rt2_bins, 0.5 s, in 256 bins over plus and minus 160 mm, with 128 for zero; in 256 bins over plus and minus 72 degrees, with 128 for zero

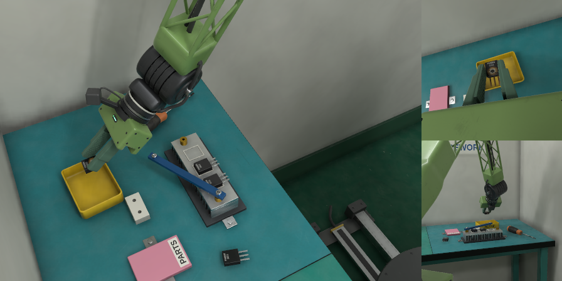R 951 66 94, 61 46 -65, 60 -80 0, 25. Base. Camera 625 533 769, 12 -64 -76, -99 -17 -1

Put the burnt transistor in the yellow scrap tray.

0 145 137 103 128 128 128 219 128 128 128
